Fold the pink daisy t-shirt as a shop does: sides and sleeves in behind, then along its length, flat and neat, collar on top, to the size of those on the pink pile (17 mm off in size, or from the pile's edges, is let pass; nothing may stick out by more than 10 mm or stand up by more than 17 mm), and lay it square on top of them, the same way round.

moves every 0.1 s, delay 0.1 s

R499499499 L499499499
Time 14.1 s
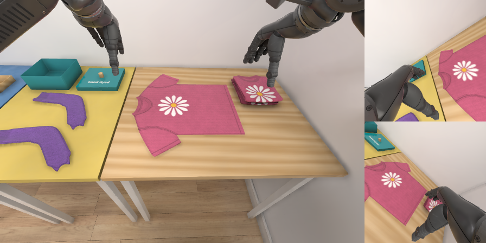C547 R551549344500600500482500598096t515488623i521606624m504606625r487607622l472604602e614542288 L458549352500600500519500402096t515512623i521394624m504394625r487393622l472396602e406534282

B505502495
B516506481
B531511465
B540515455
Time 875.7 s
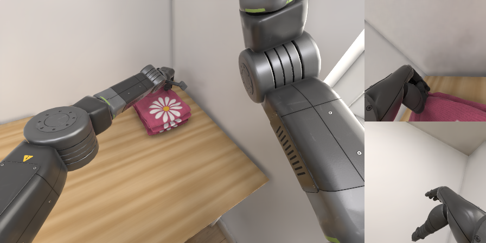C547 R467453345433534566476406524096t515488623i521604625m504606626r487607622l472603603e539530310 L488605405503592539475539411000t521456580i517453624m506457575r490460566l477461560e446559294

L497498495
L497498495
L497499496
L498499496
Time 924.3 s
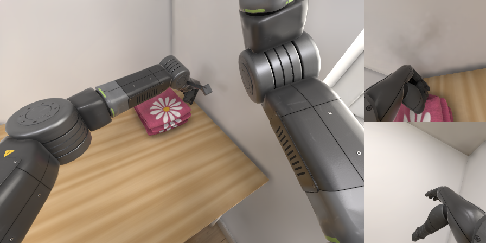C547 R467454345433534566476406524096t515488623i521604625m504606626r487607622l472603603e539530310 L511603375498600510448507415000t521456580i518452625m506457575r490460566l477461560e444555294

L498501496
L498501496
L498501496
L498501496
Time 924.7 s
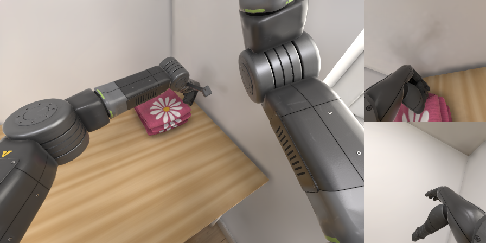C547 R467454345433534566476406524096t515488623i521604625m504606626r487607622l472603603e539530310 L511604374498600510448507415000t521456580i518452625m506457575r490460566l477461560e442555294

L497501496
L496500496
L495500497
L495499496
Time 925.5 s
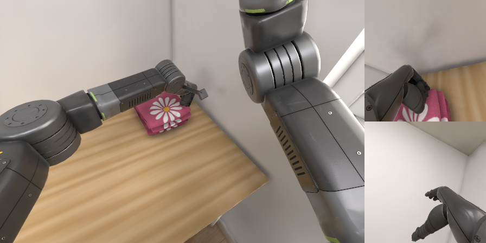C547 R467454345433534566476406524096t515488623i521604625m504606626r487607622l472603603e539530310 L508605372498600510448507415000t521456580i518452625m506457575r490460566l477461560e438556294

L496499497
L496499497
L497499497
L497498498
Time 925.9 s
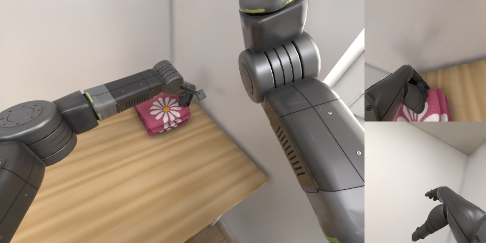C547 R467454345433534566476406524096t515488623i521604625m504606626r487607622l472603603e539530310 L506605371498600510448507415000t521456580i518452625m506457575r490460566l477461560e436556293

L497498498
hold
L498499498
hold
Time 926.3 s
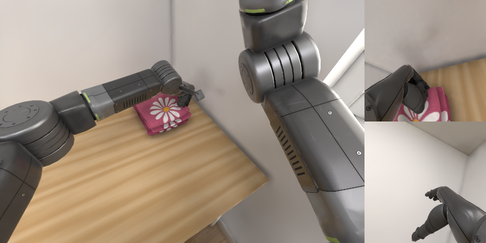C547 R467454345433534566476406524096t515488623i521604625m504606626r487607622l472603603e539530310 L505605371498600510448507415000t521456580i518452625m506457575r490460566l477461560e435556293

hold
hold
L501498499
L502498500
L503498501
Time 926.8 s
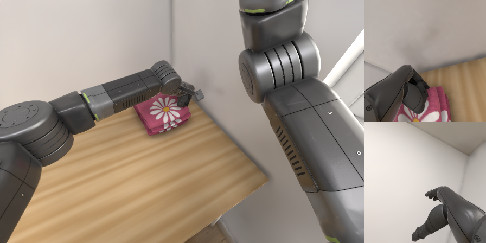C547 R467454345433534566476406524096t515488623i521604625m504606626r487607622l472603603e539530310 L505605371498600510448507415000t521456580i518452625m506457575r490460566l477461560e435556293

L503499501
L504499502
L505498502
L507497503
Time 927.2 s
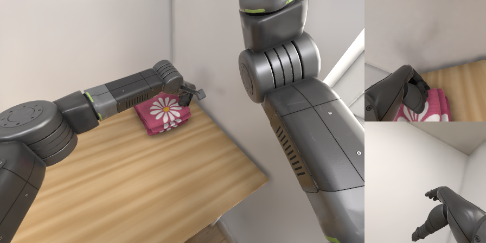C547 R467454345433534566476406524096t515488623i521604625m504606626r487607622l472603603e539530310 L507605372498600510448507415000t521456580i518452625m506457575r490460566l477461560e436556293

L507497504
L507496505
L505495505
L502491506
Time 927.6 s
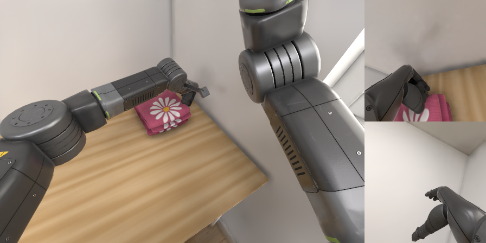C547 R467454345433534566476406524096t515488623i521604625m504606626r487607622l472603603e539530310 L509604374498600509448507415000t521456580i518452625m506457575r490460566l477461560e441556294

L499488507
L496483509
L494481511
L492481512
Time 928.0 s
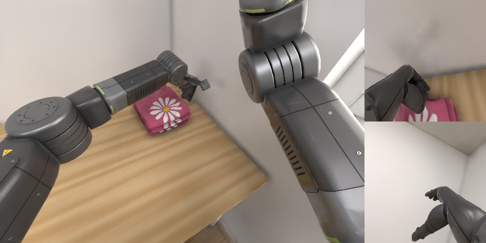C547 R467454345433534566476406524096t515488623i521604625m504606626r487607622l472603603e539530310 L509599377498600509448507415000t521456580i518452625m506457575r490460566l477461560e444554294

L490483513501499500500
L489486512501498499500
L487486512502497498500
L485488512503495497500
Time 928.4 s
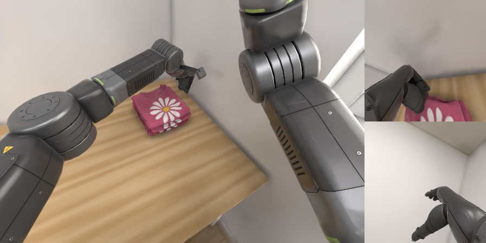C547 R467454345433534566476406524096t515488623i521604625m504606626r487607622l472603603e539530310 L505593383498599510449508414000t521456580i518452625m506457575r490460566l477461560e447551294

L483488512503494496500
L482490511503493496500e491495499
L482490510504493496500
L483492509504493496500
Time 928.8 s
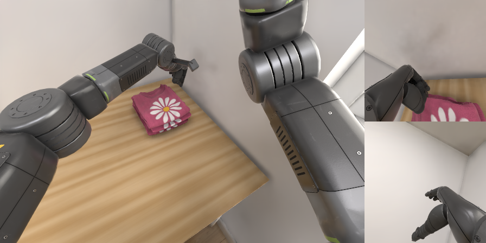C547 R467453345433534566476406524096t515488623i521604625m504606626r487607622l472603603e539530310 L499590388502599514457513411000t521456580i518452625m506457575r490460566l477461560e445550294

L483493509503494496500
L485494508503494496500
L486495506503495496500
L492497503
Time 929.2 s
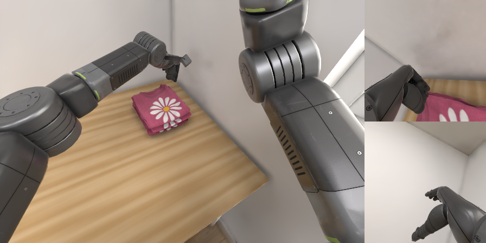C547 R467453345433534566476406524096t515488623i521604625m504606626r487607622l472603603e539530310 L493587392506598519465520408000t521456580i518452625m506457575r490460566l477461560e441549294

L496498500
hold
L500498498500499500500
hold
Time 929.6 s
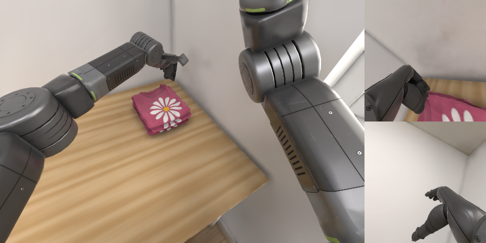C547 R467453345433534566476406524096t515488623i521604625m504606626r487607622l472603603e539530310 L492587393507598520467521408000t521456580i518452625m506457575r490460566l477461560e439550294

hold
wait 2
L500499499e503506500
Le504509500
L501500498500501500500
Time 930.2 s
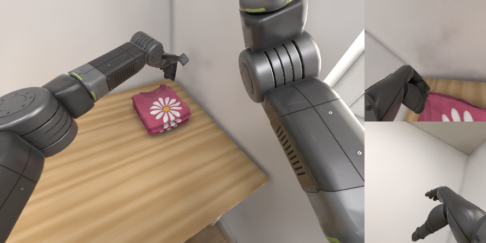C547 R467453345433534566476406524096t515488623i521604625m504606626r487607622l472603603e539530310 L492587393507598520468521408000t521456580i518452625m506457575r490460566l477461560e439550294

L505502497499502502500
L510505496498504503500
L514508496497505504500
L515509495497506504500
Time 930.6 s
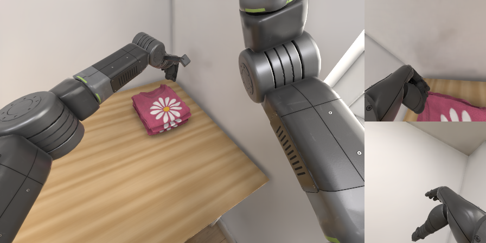C547 R467453345433534566476406524096t515488623i521604625m504606626r487607622l472603603e539530310 L494588392506598518465519408000t521456580i518452625m506457575r490460566l477461560e442552294

L515510495497506504500
L513511495497506504500
L511513494497506504500
L508514494497506504500
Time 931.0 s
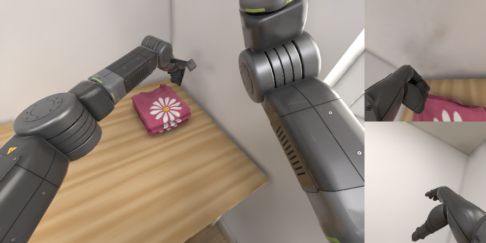C547 R467453345433534566476406524096t515488623i521604625m504606626r487607622l472603603e539530310 L499592391502599514457513411000t521456580i518452625m506457575r490460566l477461560e450552294

L506515495496505504500
L505515495496505504500
L504516493497504503500
L501513493498503502500e518500496
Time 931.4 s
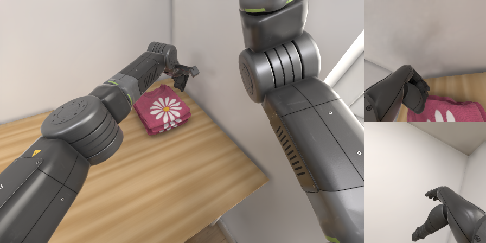C547 R467453345433534566476406524096t515488623i521604625m504606626r487607622l472603603e539530310 L502598390498600509451507413000t521456580i518452625m506457575r490460566l477461560e462552292

L496510496e507501498
L496505498e502500500
L496505497e488502503
L496504496e483501504
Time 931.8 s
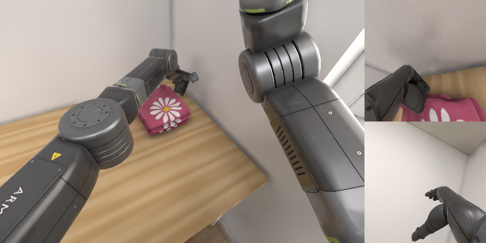C547 R467453345433534566476406524096t515488623i521604625m504606626r487607622l472603603e539530310 L502603389496600507447504415000t521456580i518452625m506457575r490460566l477461560e466553292

Le487501503
hold
L500499497500500500500
hold
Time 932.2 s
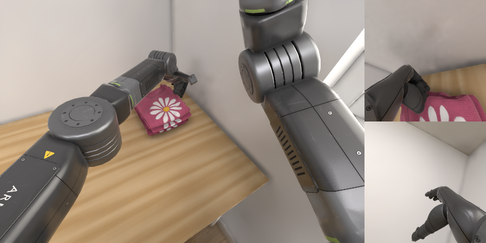C547 R467454345433534566476406524096t515488623i521604625m504606626r487607622l472603603e539530310 L501605388496600507447504415000t521456580i518452625m506457575r490460566l477461560e461553293

hold
L498499497
hold
L497499496
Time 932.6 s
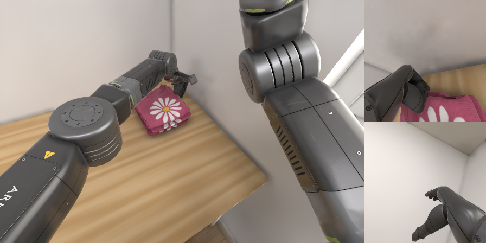C547 R467453345433534566476406524096t515488623i521604625m504606626r487607622l472603603e539530310 L501605388496600507447503415000t521456580i518452625m506457575r490460566l477461560e461553293

L497498495
L495498495
L496498496
L496499496
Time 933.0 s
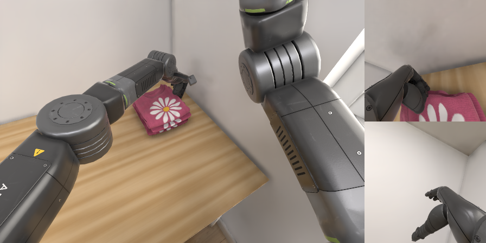C547 R467453345433534566476406524096t515488623i521604625m504606626r487607622l472603603e539530310 L500605387496600507447503415000t521456580i518452625m506457575r490460566l477461560e456552293

L496499496
L495499495
L496499495
L495499496
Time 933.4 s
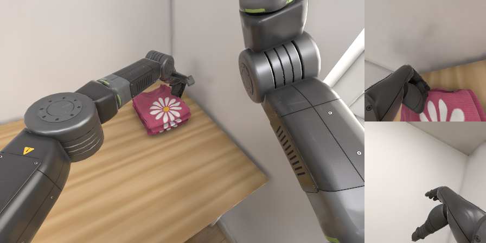C547 R467453345433534566476406524096t515488623i521604625m504606626r487607622l472603603e539530310 L499605387496600507447503415000t521456580i518452625m506457575r490460566l477461560e452552294

L496498496
L495498496
L496498496
L496499496
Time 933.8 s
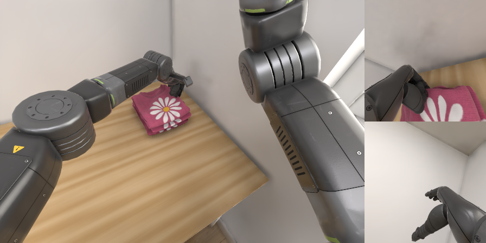C547 R467453345433534566476406524096t515488623i521604625m504606626r487607622l472603603e539530310 L497605386496600507447504415000t521456580i518452625m506457575r490460566l477461560e448551294

L496499496
L496499496
L497498497
L497498497e497504500
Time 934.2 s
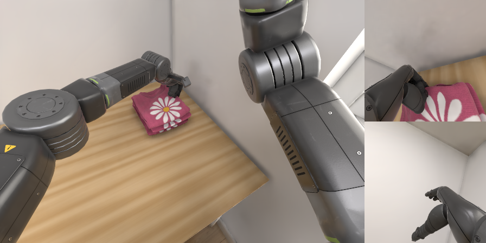C547 R467453345433534566476406524096t515488623i521604625m504606626r487607622l472603603e539530310 L496605385496600507447504415000t521456580i518452625m506457575r490460566l477461560e445550294

Le497506500
L498499497
hold
hold
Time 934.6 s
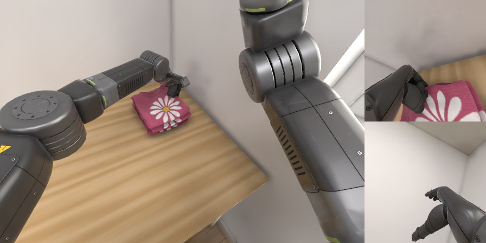C547 R467453345433534566476406524096t515488623i521604625m504606626r487607622l472603603e539530310 L495605384496600507447503415000t521456580i517452625m506457575r490460566l477461560e443551294

hold
hold
L500499499
L501499500
L503499500
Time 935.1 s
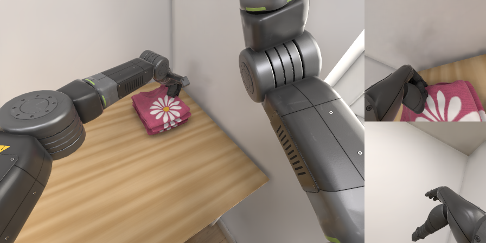C547 R467453345433534566476406524096t515488623i521604625m504606626r487607622l472603603e539530310 L495604384496600507447503415000t521456580i517452625m506457575r490460566l477461560e443551294

L504498501500499500500
L503498501
L504498501
L505498501
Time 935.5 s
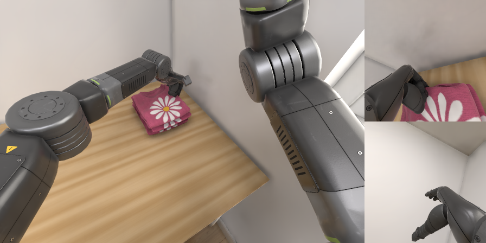C547 R467453345433534566476406524096t515488623i521604625m504606626r487607622l472603603e539530310 L496604385496600507448503415000t521456580i518452625m506457575r490460566l477461560e446551294

L506498502
L505497503
L506496503
L505494503
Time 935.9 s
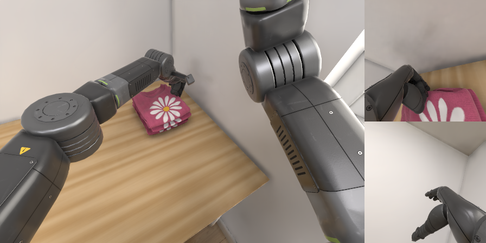C547 R467453345433534566476406524096t515488623i521604625m504606626r487607622l472603603e539530310 L499604387496600506448503415000t521456580i518452625m506457575r490460566l477461560e451552294

L503493502502499500500
L501490502503498498500
L498487504505496497500
L496485505506495497500
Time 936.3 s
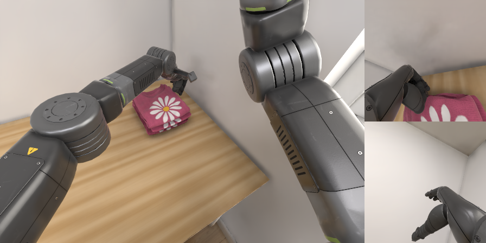C547 R467453345433534566476406524096t515488623i521604625m504606626r487607622l472603603e539530310 L500601389497600509450506414000t521456580i518452625m506457575r490460566l477461560e455552293

L494485505506494497500
L494486504505494496500
L492486504505494496500
L491488504504495497500
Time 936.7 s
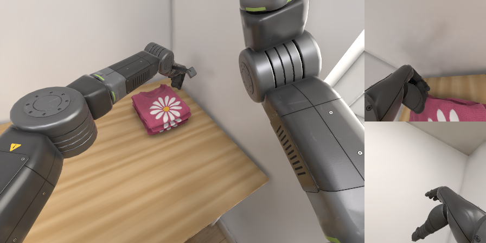C547 R467453345433534566476406524096t515488623i521604625m504606626r487607622l472603603e539530310 L498596391500599516457514411000t521456580i518452625m506457575r490460566l477461560e449549294

L490489504504495497500
L491490503504495497500
L491491502504496497500e489501500
L491492502503496498500
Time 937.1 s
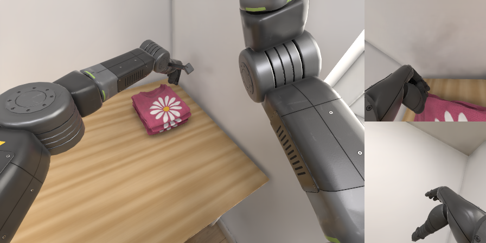C547 R467453345433534566476406524096t515488623i521604625m504606626r487607622l472603603e539530310 L495593393503598521463520409000t521456580i518452625m506457575r490460566l477461560e444547294

L491494502502497498500
L494495501
L497497499501499499500
hold
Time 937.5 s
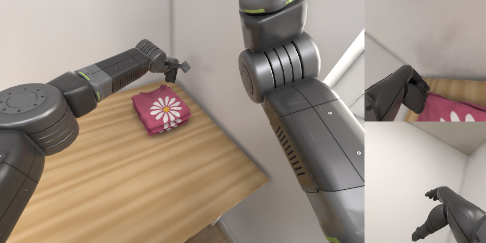C547 R467454345433534566476406524096t515488623i521604625m504606626r487607622l472603603e539530310 L492591395504597524467524409000t521456580i518452625m506457575r490460566l477461560e441548294

hold
hold
L500499500500500501500
L501501501
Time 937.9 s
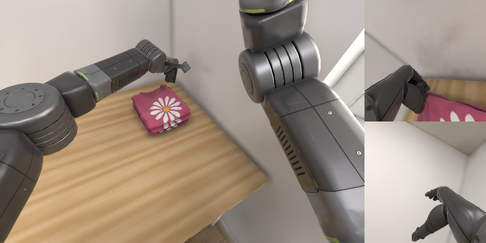C547 R467454345433534566476406524096t515488623i521604625m504606626r487607622l472603603e539530310 L492591395505597524468524409000t521456580i518452625m506457575r490460566l477461560e441547294

L502503502501499502500
L501504502502499503500
L501504503502499503500
L501504503501500503500
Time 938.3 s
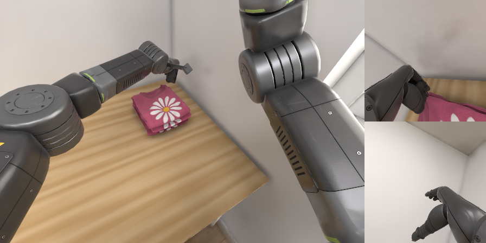C547 R467454345433534566476406524096t515488623i521604625m504606626r487607622l472603603e539530310 L492592396501597526468525409000t521456580i518452625m506457575r490460566l477461560e443548294

L501503502501499502500
L501503502502499502500
L500504502502499502500
L500504502501499503500
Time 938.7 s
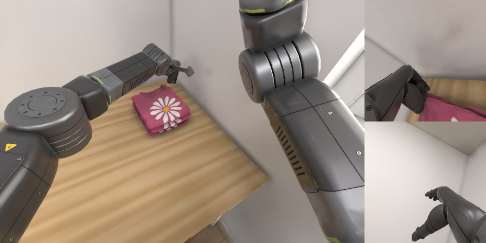C547 R467454345433534566476406524096t515488623i521604625m504606626r487607622l472603603e539530310 L493594398498596527468525409000t521456580i518452625m506457575r490460566l477461560e447549294

L501504502501500503500
L501503501502500503500
L500504501
L500504501501499502500
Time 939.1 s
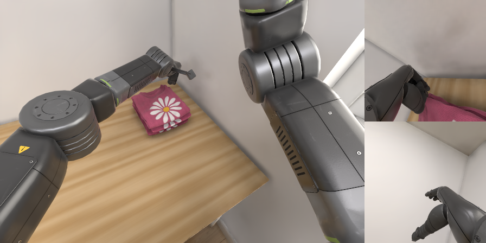C547 R467454345433534566476406524096t515488623i521604625m504606626r487607622l472603603e539530310 L493596400495596528467525409000t521456580i518452625m506457575r490460566l477461560e451551294

L500505501501499502500
L500505500501499502500
L500505499501499502500
L500504500501499502500
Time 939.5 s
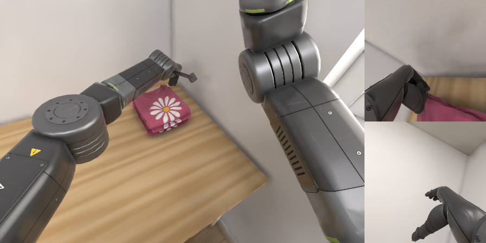C547 R467454345433534566476406524096t515488623i521604625m504606626r487607622l472603603e539530310 L493599401492595530468526409000t521456580i518452625m506457575r490460566l477461560e455553294

L500504500501500502500
L500505499501500502500
L499505499501499502500
L500505498501499502500
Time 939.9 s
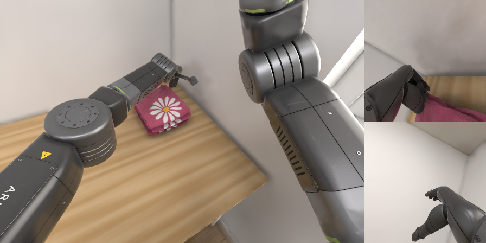C547 R467454345433534566476406524096t515488623i521604625m504606626r487607622l472603603e539530310 L493601402489595530468526409000t521456580i518452625m506457575r490460566l477461560e458554293

L500505498
L498505498
L498505497
L498504497
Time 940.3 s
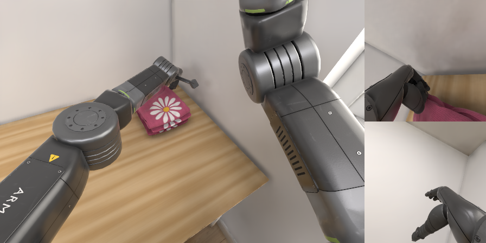C547 R467454345433534566476406524096t515488623i521604625m504606626r487607622l472603603e539530310 L493603402487594531468526409000t521456580i518452625m506457575r490460566l477461560e461556293

L497503496
hold
L498499497
hold
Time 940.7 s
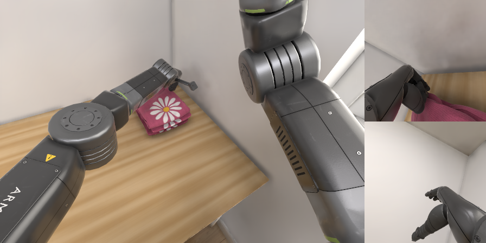C547 R467454345433534566476406524096t515488623i521604625m504606626r487607622l472603603e539530310 L492605401487594531468526409000t521456580i518452625m506457575r490460566l477461560e458556293

hold
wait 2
L499499497
L498499496
L497499496
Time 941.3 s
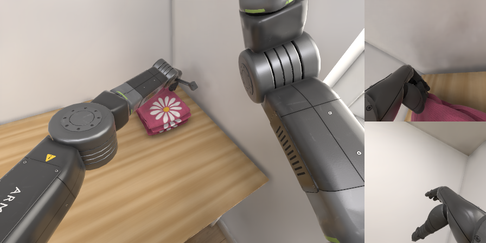C547 R467454345433534566476406524096t515488623i521604625m504606626r487607622l472603603e539530310 L493605401487594531468526409000t521456580i518452625m506457575r490460566l477461560e458556293

L496498496
L496499496e490503501
L496498496e489504501
L496499495500500500500e490503501
